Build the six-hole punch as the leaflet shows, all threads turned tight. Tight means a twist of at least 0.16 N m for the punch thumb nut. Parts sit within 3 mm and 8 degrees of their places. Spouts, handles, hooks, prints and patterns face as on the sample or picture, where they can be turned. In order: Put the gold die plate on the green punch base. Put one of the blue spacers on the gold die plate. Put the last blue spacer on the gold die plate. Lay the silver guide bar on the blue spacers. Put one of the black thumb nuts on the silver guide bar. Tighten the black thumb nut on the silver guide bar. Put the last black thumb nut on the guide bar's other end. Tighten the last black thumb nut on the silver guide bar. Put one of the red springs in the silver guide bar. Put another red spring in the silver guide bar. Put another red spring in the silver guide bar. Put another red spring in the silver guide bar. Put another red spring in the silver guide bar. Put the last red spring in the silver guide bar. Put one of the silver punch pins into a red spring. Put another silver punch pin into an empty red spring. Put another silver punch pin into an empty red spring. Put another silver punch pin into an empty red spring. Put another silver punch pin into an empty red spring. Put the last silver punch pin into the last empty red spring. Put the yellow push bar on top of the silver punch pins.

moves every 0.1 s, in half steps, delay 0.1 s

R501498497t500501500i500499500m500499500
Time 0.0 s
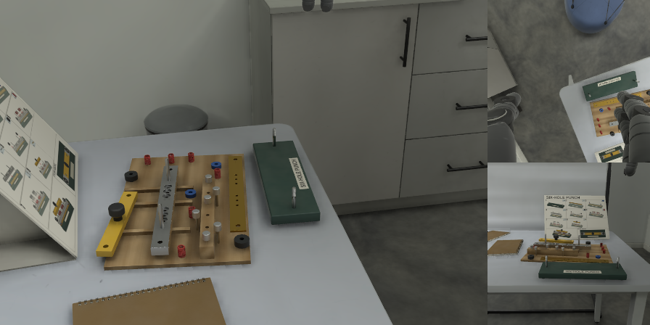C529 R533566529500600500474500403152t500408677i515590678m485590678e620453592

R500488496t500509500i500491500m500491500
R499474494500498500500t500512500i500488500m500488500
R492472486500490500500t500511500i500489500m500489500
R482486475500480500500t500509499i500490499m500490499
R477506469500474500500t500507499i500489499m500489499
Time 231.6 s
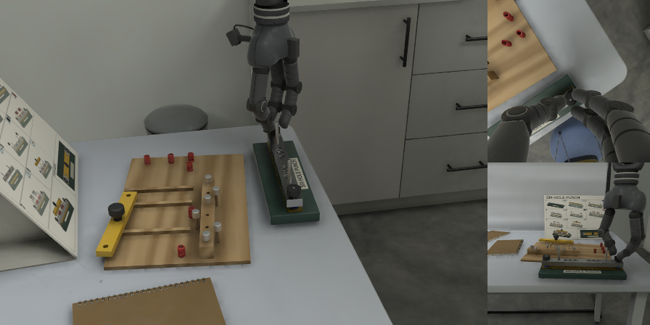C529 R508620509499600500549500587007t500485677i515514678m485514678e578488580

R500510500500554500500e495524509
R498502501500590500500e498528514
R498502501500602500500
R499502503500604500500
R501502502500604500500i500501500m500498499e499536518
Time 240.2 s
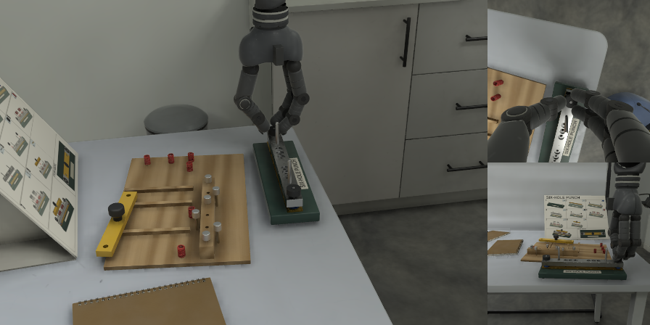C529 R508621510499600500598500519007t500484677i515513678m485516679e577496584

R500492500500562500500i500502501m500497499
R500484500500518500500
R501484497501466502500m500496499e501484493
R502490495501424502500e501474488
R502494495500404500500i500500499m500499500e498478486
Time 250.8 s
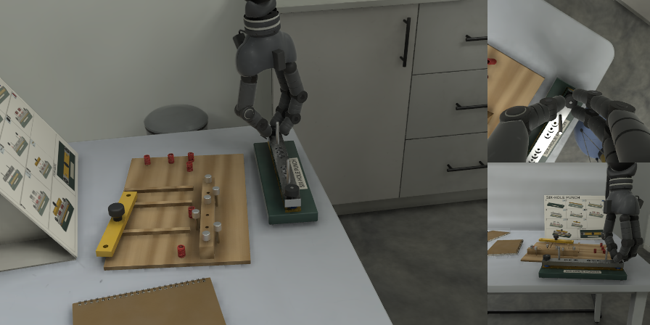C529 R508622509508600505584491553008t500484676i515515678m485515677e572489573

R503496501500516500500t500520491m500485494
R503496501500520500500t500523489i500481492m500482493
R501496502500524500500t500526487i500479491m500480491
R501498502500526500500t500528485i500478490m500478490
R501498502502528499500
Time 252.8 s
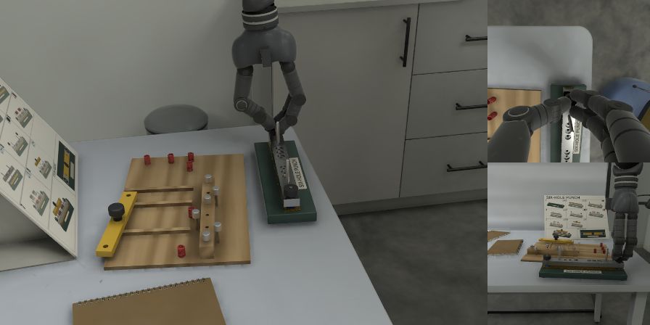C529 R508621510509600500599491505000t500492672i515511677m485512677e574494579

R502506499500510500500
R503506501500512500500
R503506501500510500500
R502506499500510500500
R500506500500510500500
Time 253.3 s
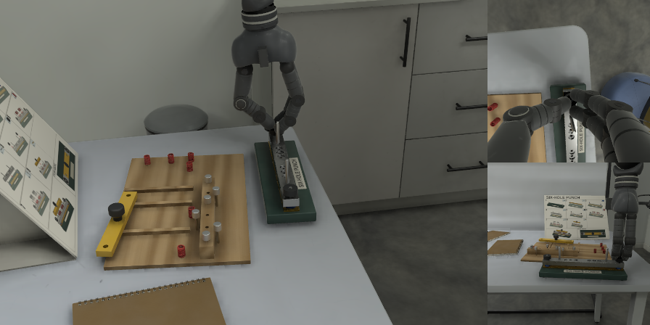C529 R508621510510600500599490497000t500492672i515511677m485512677e574495580

R500506500500512500500
R500506500500512500500
R502506499500512500500
R502506499500510500500
R501498497500498500500
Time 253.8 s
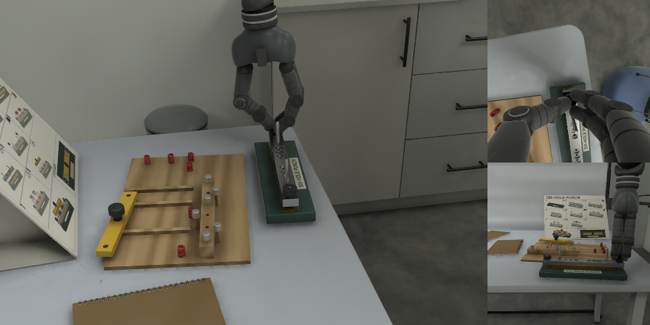C529 R508621510510600499599490488000t500492672i515511677m485512677e575496581

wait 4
Rt500518490
Rt500508496i500490495m500490495
Rt500493502i500503499m500503499
Rt500485504i500510501m500510501
Rt500482505i500512501m500511501
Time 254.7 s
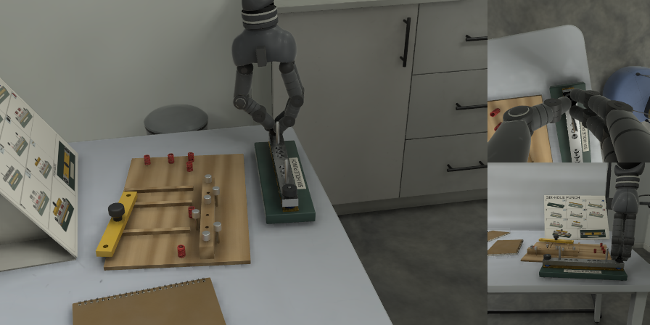C529 R508621510509600499599490489000t500492672i515512677m485512677e575496581

Rt500482505
Rt500492502i500504501m500504501
Rt500499500
Rt500503499
R502496499m500499500
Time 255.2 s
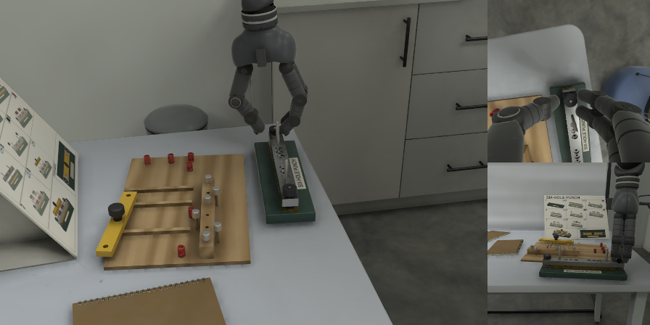C529 R508621510510600499599490489026t500474677i515523678m485523678e575496581

hold
R501496497
R501492497
R499482498
R497468497
R488452492
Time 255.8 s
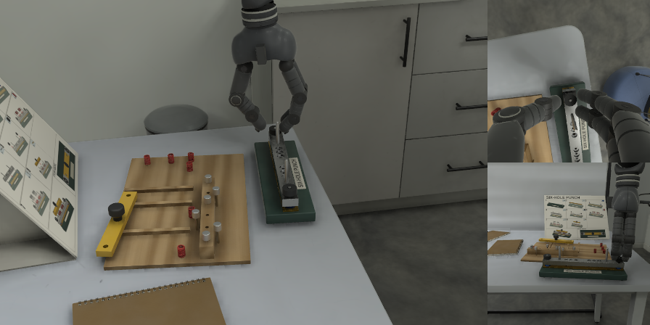C529 R508620510510600499599490489024t500476676i515523678m485522678e575495581

R472448486500502500500
R440464474501506502500
R416488465501510502500e453504435
R405508459501512502500e444516424
R404516462502512504500
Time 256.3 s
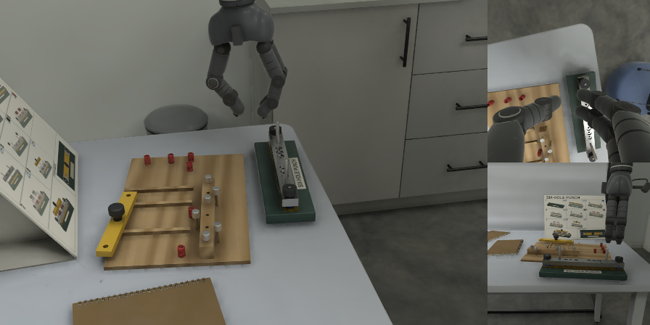C529 R496611506509600498598491485024t500476676i515523678m485522678e570492572

R407522463502510505500
R419528466502510505500
R439538472502508504500
R461544482500506504500
R482538490
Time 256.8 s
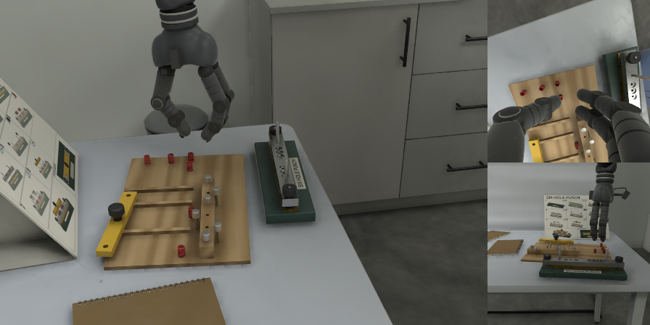C529 R473618497507600499597493476023t500476676i515522678m485522678e557499554

R497526497
hold
R502500499
hold
hold
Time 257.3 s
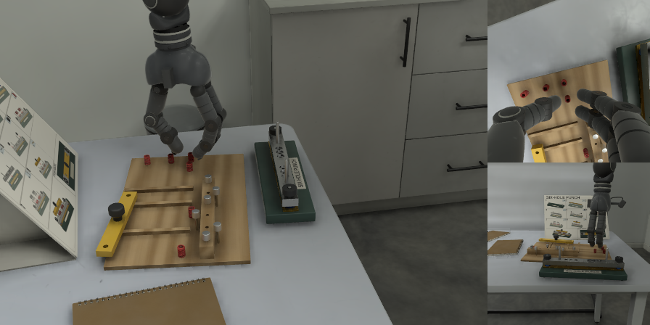C529 R471624496505600498597494475023t500476676i515522678m485522678e555504553

hold
R501498497
R502500499
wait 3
R501506497t500504500i500495500m500496500
R501516497502500499500
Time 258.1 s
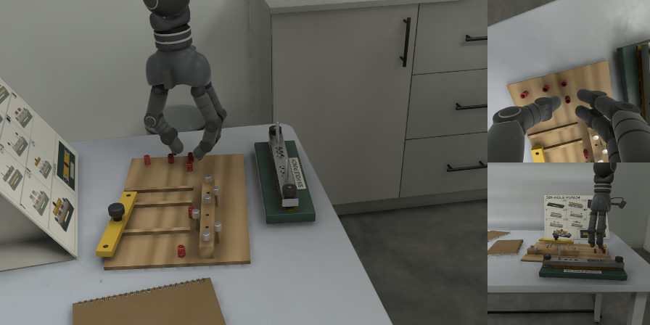C529 R471625497505600498597494475023t500476676i515522678m485522678e555504553

R501522497t500502499i500497499m500498499
R501520497t500511496i500491497m500491497
R502516499t500503499i500496499m500497499
R502512499t500509497i500492497m500493498
Rt500495502i500503501m500504501
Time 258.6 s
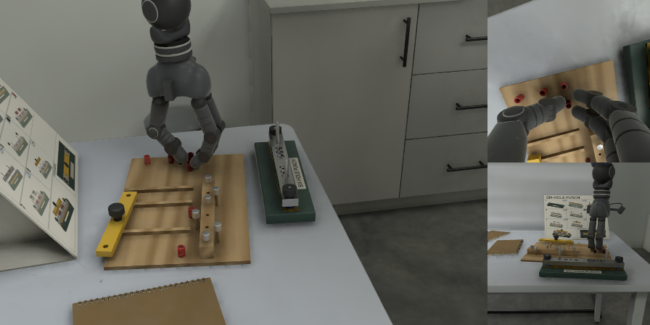C529 R471630496506600499597494475007t500485674i515514677m485514676e554507552

R501500497i500504502m500503502
Rt500494503m500505502
Ri500503501m500502501
Rt500502501i500496500m500497500
Rt500505500i500495500m500495500
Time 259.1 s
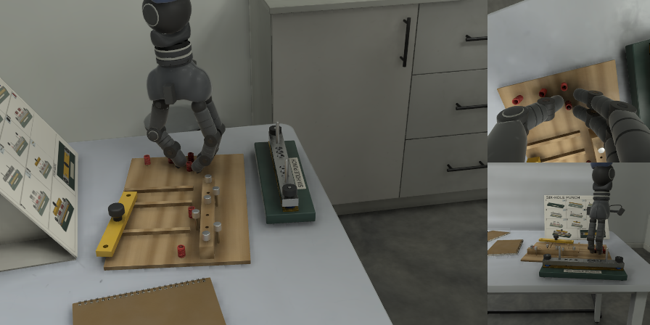C529 R471631496506600499597494475015t500480677i515517678m485518678e554508552

Rt500505500i500495500
Rt500505500i500495500m500495500
Rt500505500i500494500m500495500
Rt500505500m500495500
Rt500502499i500499499m500499499
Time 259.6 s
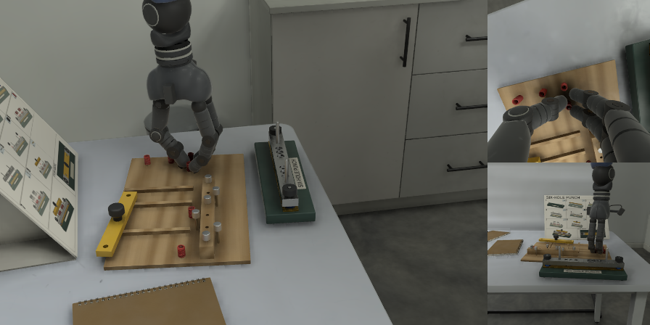C529 R471631496506600499597494475002t500486677i515509678m485513679e554508552

hold
R502496499
R502486499t500501499m500498499
R503474497t500502499m500496499
R510456493500496500500e505474498
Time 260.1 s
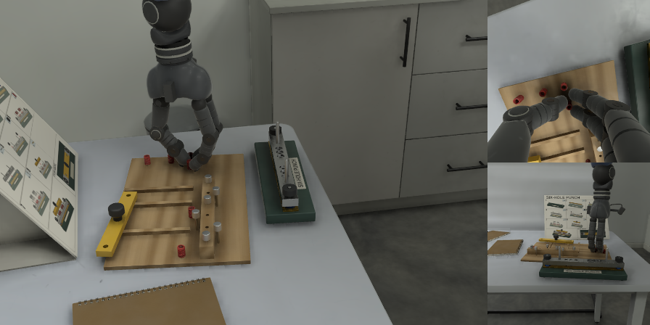C529 R471629497506600499597494475002t500487676i515509677m485513678e554507553

R520446487500490500500e511462500
R541444475500480500500
R562452463500470500500
R577464457500466500500
R583474452499466498500
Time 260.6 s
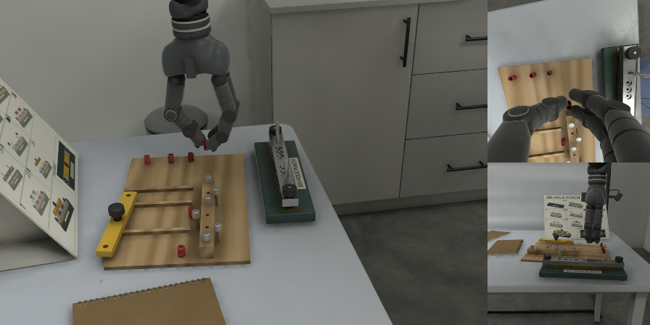C529 R481617491505600500600495492002t500487676i515509677m485513678e558497555

R585482451499466498500e512472503
R583482452499464498500
R583484452499464498500
R579492456499468498500
R562512463501476497500
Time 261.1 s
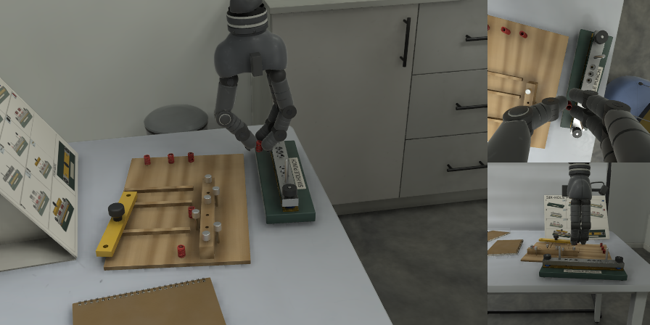C529 R503613478505600502597495523002t500487676i515509677m485513678e562488557

R543528474501482497500
R522532486499490498500
R508524494
R504512498
hold
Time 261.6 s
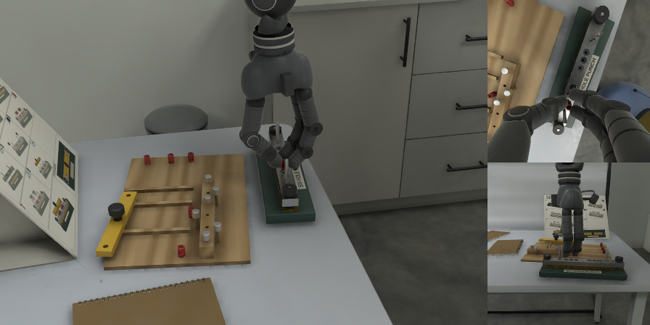C529 R511620473506600502594494534002t500487676i515509677m485513678e561491556

hold
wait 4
R501506497
R501514497
R501512497
R501502497e498500496
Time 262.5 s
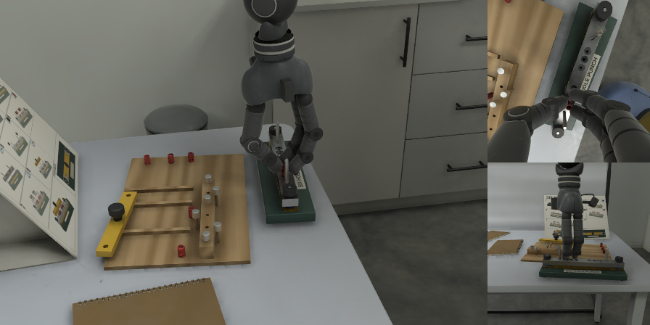C529 R511622473506600502594494534002t500487676i515509677m485513678e560492556

hold
hold
hold
Rt500501500m500498499
Rm500499500
Rt500499500i500501500m500501500
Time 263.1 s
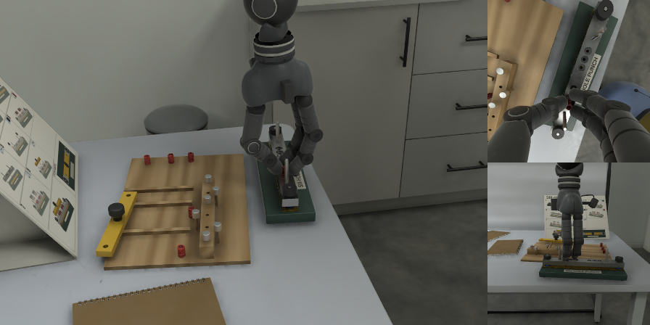C529 R511622473506600502594494534002t500487676i515509677m485513678e560492555

Rt500498500i500503500m500502500
Rt500496500i500504500m500504500
Rt500495500i500505500m500505500
Ri500505500m500504500
Ri500504501m500502500
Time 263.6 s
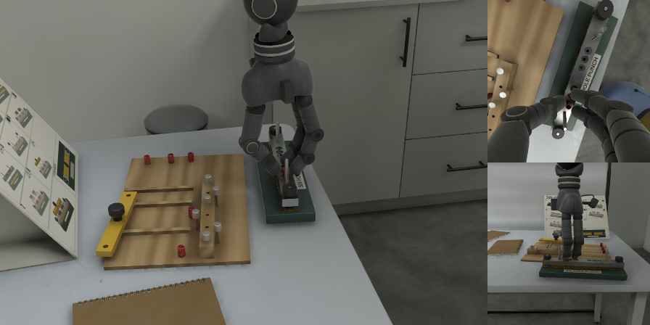C529 R511622473506600502594494534009t500483677i515513677m485516678e560492555

R502496499i500503501
R502484499
R499470498
R488450503500498500500i500501500
R473440512500496500500
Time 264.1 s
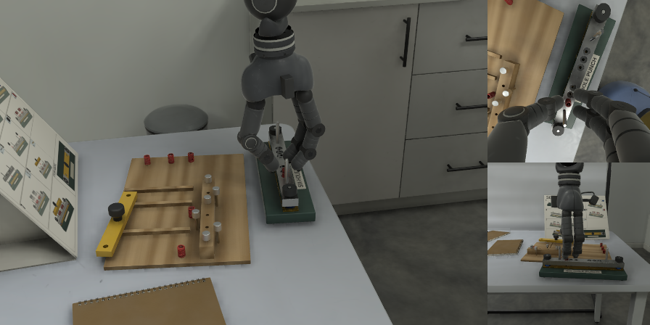C529 R510619473506600502594494534014t500481677i515517678m485518678e561490556

R442452526500490500500
R416478538502484499500e494490476
R401498544502482499500e485500467
R399506543501482502500e480508465
R400510545501484502500e477516464
